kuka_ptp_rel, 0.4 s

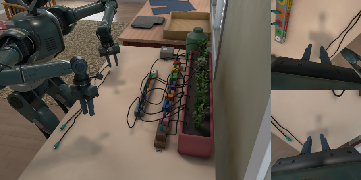R joints 105 71 -104 107 -95 87 -34, 447 -386 135, 12 -13 -98, 93 -34 15, 28. L joints 107 22 -106 109 -87 82 10, 416 64 129, 13 11 -99, -95 -25 -16, 28. Torso joints 325. Base. Camera 846 -1152 780, -21 81 -54, 97 23 -3

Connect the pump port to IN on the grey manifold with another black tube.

R: PTP_REL {A1 -0.90, A2 8.37, A3 -2.83, A4 10.59, A5 -10.58, A6 9.71, A7 -6.36}
L: PTP_REL {A1 1.22, A2 1.69, A3 -4.42, A4 5.97, A5 2.38, A6 9.10, A7 -5.13}
